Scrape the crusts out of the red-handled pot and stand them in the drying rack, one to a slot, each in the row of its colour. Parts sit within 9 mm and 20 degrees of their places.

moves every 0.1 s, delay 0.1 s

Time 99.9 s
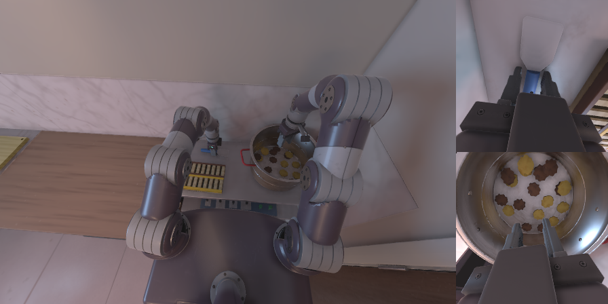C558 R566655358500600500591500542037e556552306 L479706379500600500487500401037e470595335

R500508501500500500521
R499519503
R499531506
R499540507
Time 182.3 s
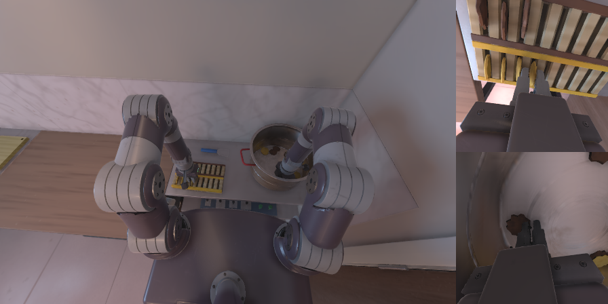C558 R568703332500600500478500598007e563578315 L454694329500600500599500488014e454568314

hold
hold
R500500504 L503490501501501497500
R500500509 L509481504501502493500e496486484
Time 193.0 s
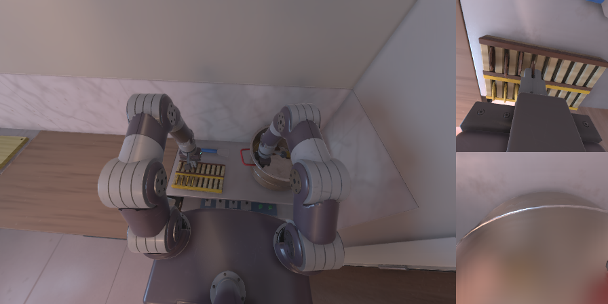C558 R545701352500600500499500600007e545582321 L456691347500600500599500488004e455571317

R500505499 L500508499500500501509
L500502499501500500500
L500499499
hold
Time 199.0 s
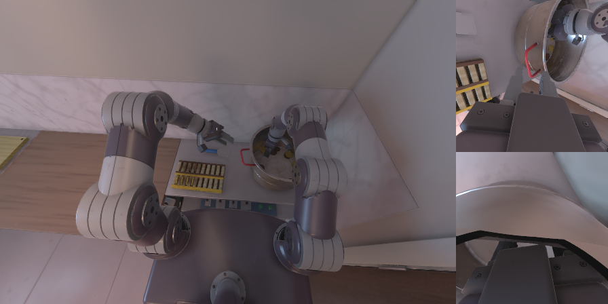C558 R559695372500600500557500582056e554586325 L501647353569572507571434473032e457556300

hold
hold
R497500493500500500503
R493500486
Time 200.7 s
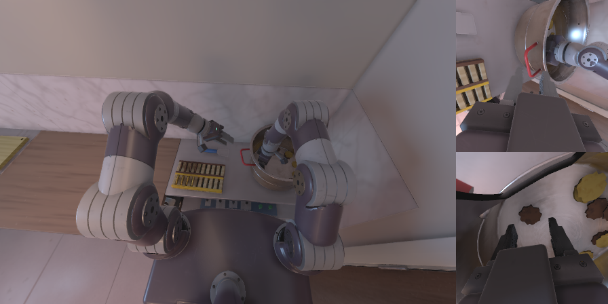C558 R549695353500600500557500582056e548576319 L501647353569572507570434473032e457556300

R512499522
R516500528
R518500532
R517499532
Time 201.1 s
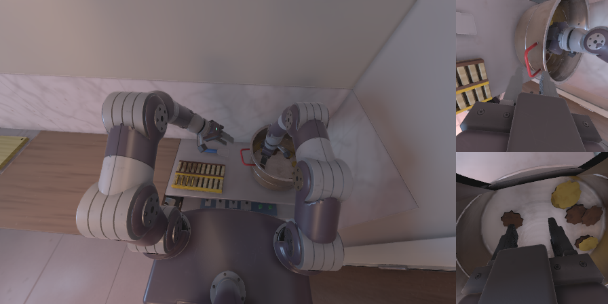C558 R555695365500600499557501582056e552582323 L501647353569572507571434473032e457556300

R513499525
R509499516
R505498507
R501498502
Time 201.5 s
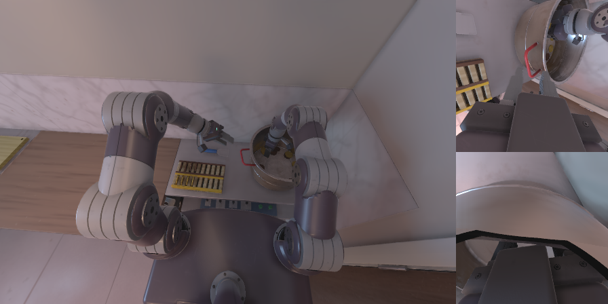C558 R560695372500600499557501582056e554586325 L501647353569572507571434473032e457556300

hold
hold
R497500493500501500503
R493500485
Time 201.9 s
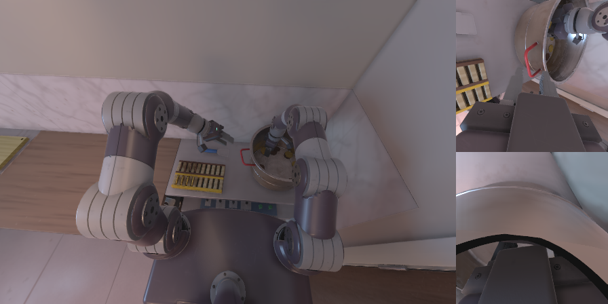C558 R559695372500600500558500582058e554586325 L501647353569572507571434473032e457556300

R488499476
R484498469
R482498466
R483499467
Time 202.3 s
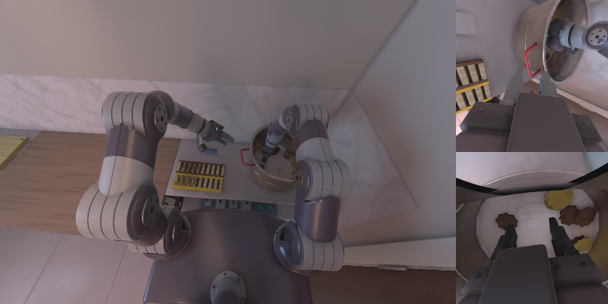C558 R553695360500600500558500582059e550579321 L501647353569572507570434473032e457556300

R486500474
R491500482
R495499491
R499499497500500500500
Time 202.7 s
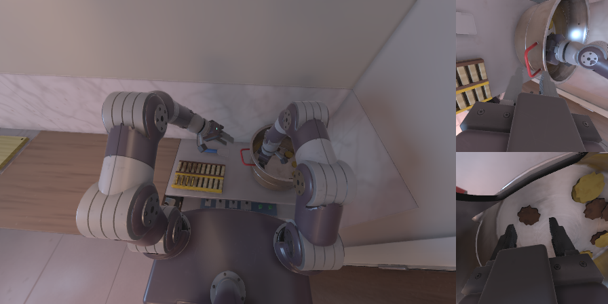C558 R548695352500600500558500582059e547576318 L501647353569572507570434473032e457556301

hold
hold
R503499505500500500497
R507499512
R511499522
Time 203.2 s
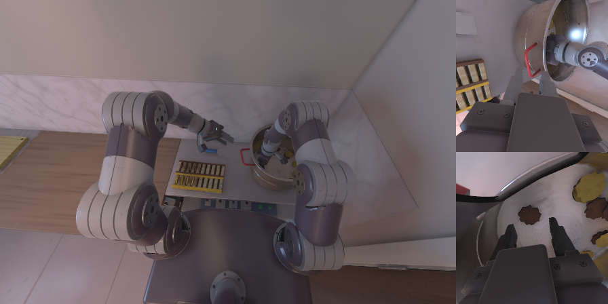C558 R549695354500600500558500582056e548577319 L501647353569572507570434473032e457556300

R514499529
R517499532
R517499531
R513499524
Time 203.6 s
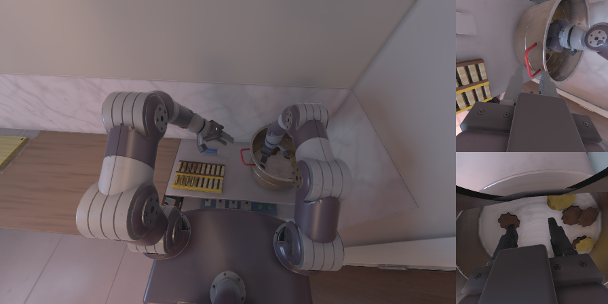C558 R556695366500600500558500582056e552584324 L501647353569572507571434473032e457556300

R508499516
R504499507
R501499501
hold
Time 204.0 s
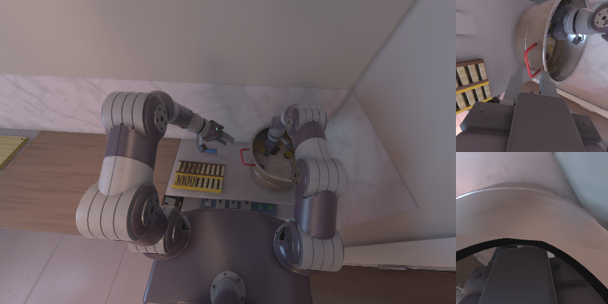C558 R559695372500600500558500582056e554586325 L501647353569572507571434473032e457556300

hold
R498504502500500500460
R497509504500500500460
R497512504500500500468
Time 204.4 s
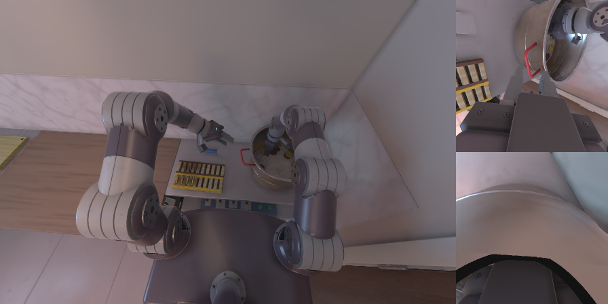C558 R558697374500600500558500582016e553589326 L501647353569572507571434473032e457556300

R498513502
R499512500
R500509499
hold
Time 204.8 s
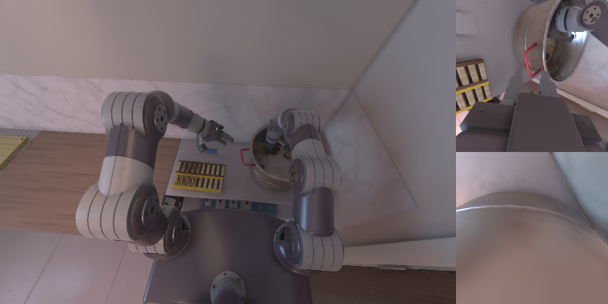C558 R558702374500600500558500582009e553593327 L501647353569572507571434473032e457556300

R500501499
hold
hold
R500501494
R500501488
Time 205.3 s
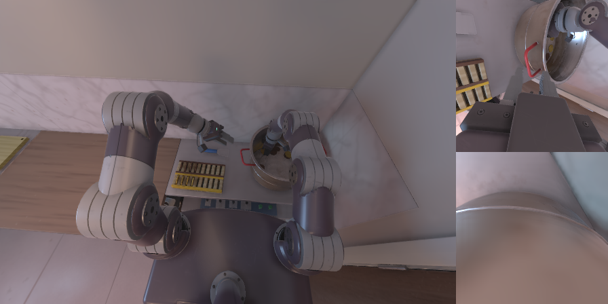C558 R558702374500600500558500582009e553593327 L501647353569572507570434473032e457556300

R501501485
R501500484
R501501485
R501500487
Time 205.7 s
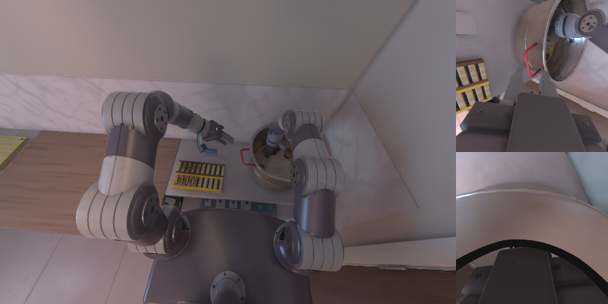C558 R558702369500600500558500582009e554589326 L501647353569572507570434473032e457556300

R500495491
R500491496500500500540
R497491503500500500540
R495493509500500500531
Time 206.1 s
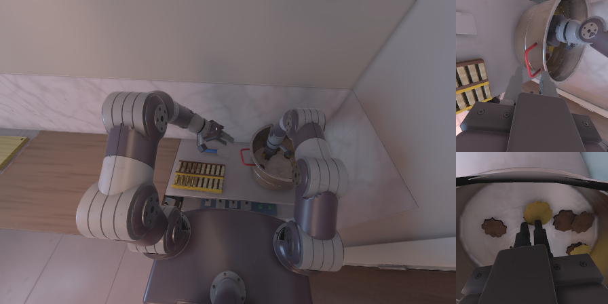C558 R558700367500600500558500582042e553587325 L501647353569572507570434473032e457556300

R494494512
R494495511
R496497506
R499498501500500500500
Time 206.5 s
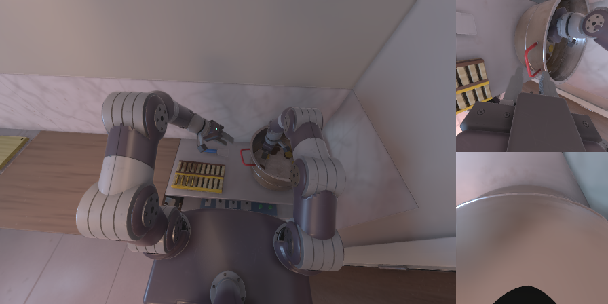C558 R556698372500600500558500582057e552588325 L501647353569572507571434473032e457556300

hold
hold
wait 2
R501505501
R502510502
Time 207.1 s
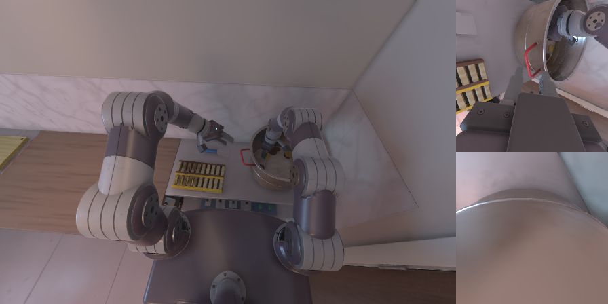C558 R556698372500600500558500582057e552589326 L501647353569572507571434473032e457556300

R502511502
R501510500
R500506499
hold
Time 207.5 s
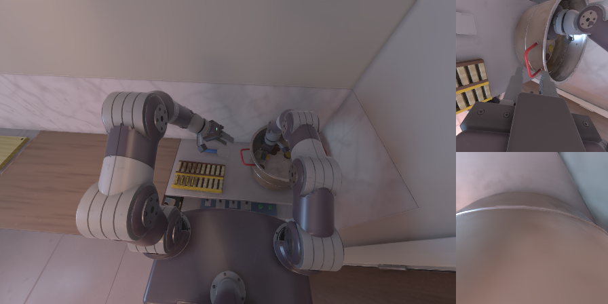C558 R556703372500600500558500582057e552593327 L501647353569572507571434473032e457556300

hold
R500499499500500500484
hold
hold
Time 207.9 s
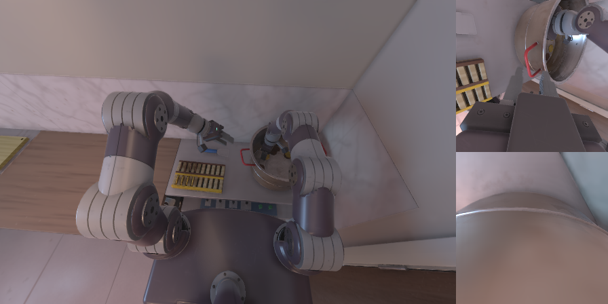C558 R556703373500600500558500582046e552593327 L501647353569572507571434473032e457556300

hold
hold
hold
hold
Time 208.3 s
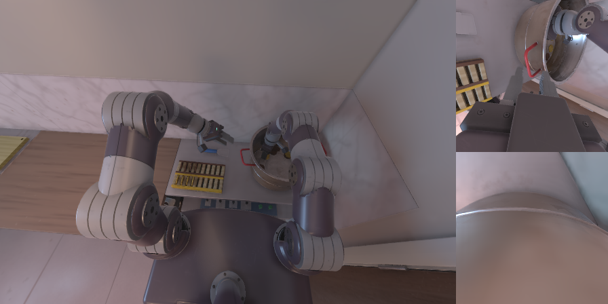C558 R556703373500600500558500582045e552593327 L501647353569572507571434473032e457556300

R498489498501498502500 L506499498
R496478495503496505500 L512499498500500499500
R493467488506493510500 L517499497500501498500
R489459482507491514500 L520500497
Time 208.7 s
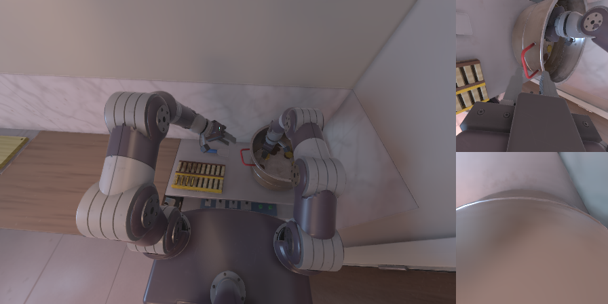C558 R554695370492600505553500585045e554584323 L506647353570571506569433473032e459557300

R487453478508490515500 L525500497501501498500
R486452475510490515500 L530499497501501497500
R485451474511489517500 L533499496500501496500
R484451475512488518500 L534499496500502496500
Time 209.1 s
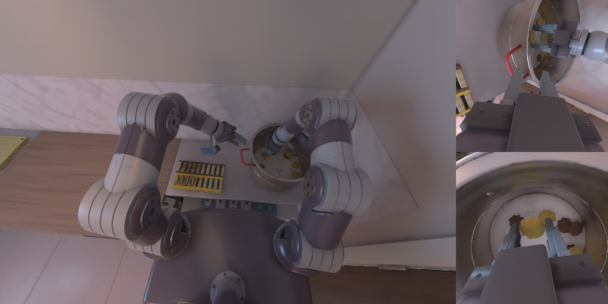C558 R548675361469594517540496592045e558566309 L518647352573568505567431472032e464558302

R485452478514489519500 L534499496501502496500
R486454480515489518500e510481468 L532499497501501496500
R489463484513491515500e508486478 L527502497500501496500
R492475489509494511500 L521504498500501496500
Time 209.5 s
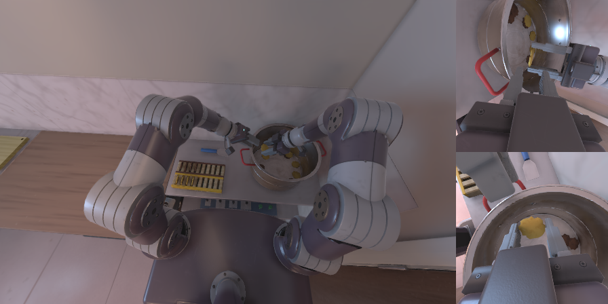C558 R543656353445578529528485595045e561556295 L532648351576564503562428470032e470561303

R496487495505497506500 L516505500
L513506500
R499499499 L510506499501500499500
L508505499501500499492
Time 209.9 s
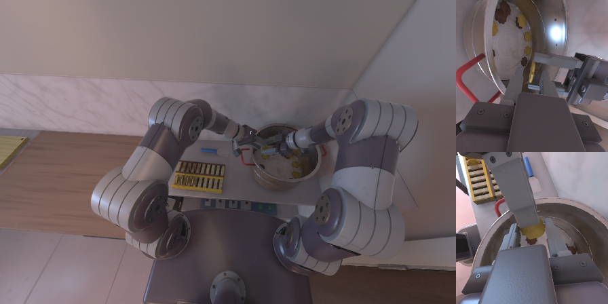C558 R542653351440574531526482595045e562556293 L538650351578563503560426469032e473565305

L504502499500500499500
L501500499500500500476
L499499499500500500500
hold
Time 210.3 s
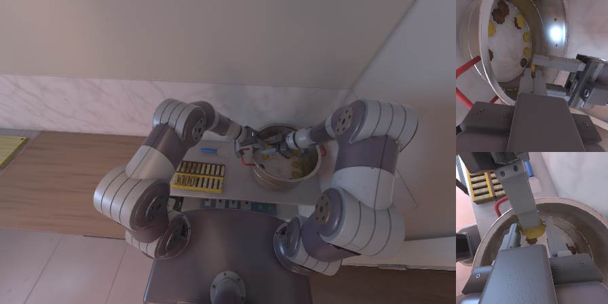C558 R542653351440574530526482595046e562556293 L539651351578562503560426469004e474566305

hold
hold
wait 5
R499499499501500500510
hold
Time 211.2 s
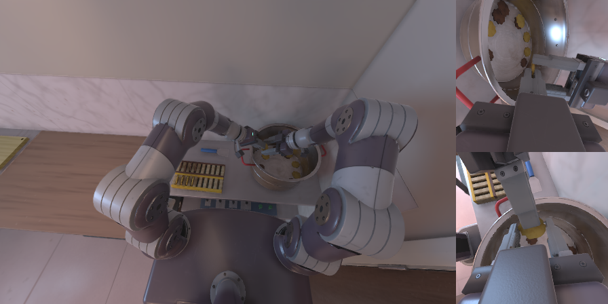C558 R542653351440574530526482595050e562556293 L539651351578562503560426469004e474566305

hold
L499499499
R500502500499501499500 L494496498500500501500
R501507500498501496500 L486492497500500502500
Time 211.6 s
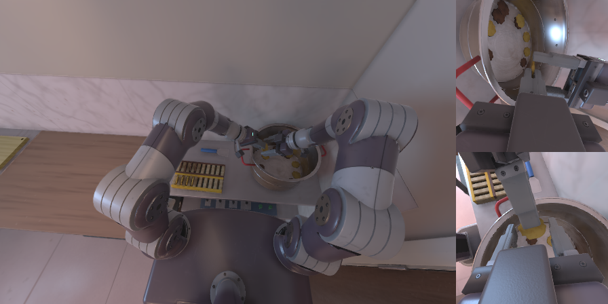C558 R542654351441574531527482595057e562556294 L538651351578563503560426469004e473565305

R501512499497500494500 L474492495499499508500
R501516499496501492500 L460496491497498516500
R501521500494501490500 L449504486496497520500
R503525500493501488500 L443514482496497520500
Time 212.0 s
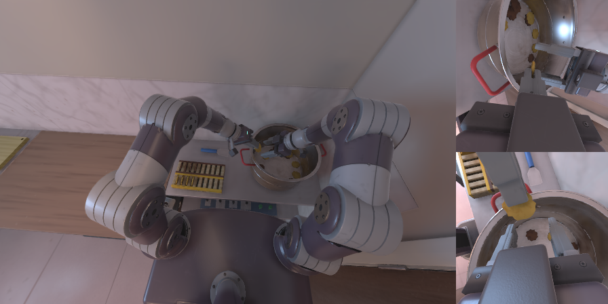C558 R543660352448581527526485595057e560558297 L526649348567574503572436473004e468557300

R504528500492502486500 L440522480497497519500
R504530500492502484500 L440526480497497518500
R504532500492502484500 L441527479497498517500
R504532500492503484500 L442528479498498517500
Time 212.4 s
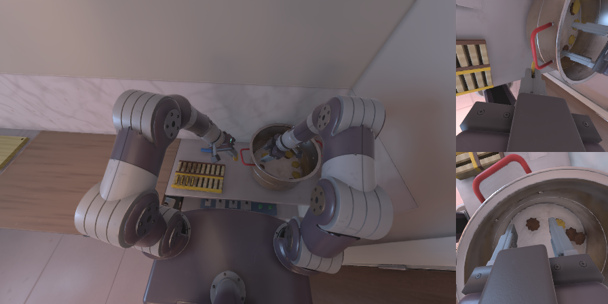C558 R545673352467593517525492596057e556562306 L501659340546589502587455479004e462553297

R504531500492503485500 L442529480498497517500
R503530499493502486500 L441529481498497517500
R503527499494502487500 L443529482498497517500
R503522499495502489500 L447528483499496519500
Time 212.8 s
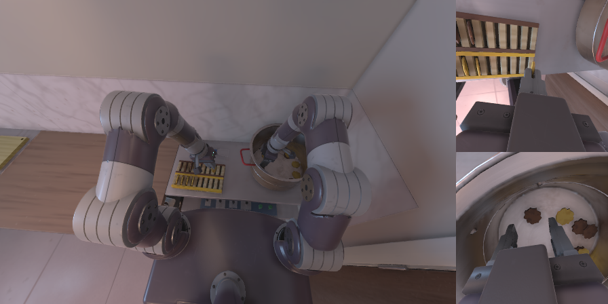C558 R546687352488599506527498596057e550570316 L476671332525597501596476483004e457555299

R502518499496502492500 L458524486499496518500
R502514498497501494500 L474518492499497515500
R502509499499501496500 L488511496500499510500
hold
